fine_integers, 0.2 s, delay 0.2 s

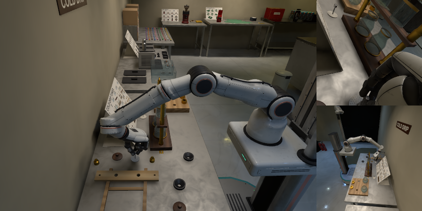R 674 -81 64, 0 0 -100, -77 -64 0, 2, tips 22 54 176, 34 78 178, 9 77 178, -14 57 89, -30 56 80. Base. Camera 618 702 840, -7 -85 -53, -100 6 3
67443,-8138,6367,28469,-13273,21,178,2160,5429,17620,3408,7791,17802,912,7683,17782,-1371,5732,8870,-2971,5592,8010,0,0,0

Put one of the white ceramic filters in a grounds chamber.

67184,-8439,13694,28734,-12693,42,30,2180,6240,17383,3347,7482,17695,887,7312,17628,-1413,5841,8209,-2994,5755,7560,2,-1,0
